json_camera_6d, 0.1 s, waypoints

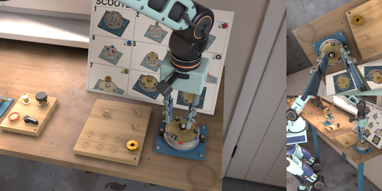R 92 57 728, 2 71 71, -93 -24 26, 40. Camera 1415, -1 -71 -71
{"arm": {"position": [0.092, 0.057, 0.728], "rotation": [-0.359, 0.665, -0.655, -0.933, -0.243, 0.265], "gripper": 0.040}}

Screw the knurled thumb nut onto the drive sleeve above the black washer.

{"arm": {"position": [0.052, 0.064, 0.721], "rotation": [-0.088, 0.707, -0.702, -0.996, -0.051, 0.073], "gripper": 0.040}}
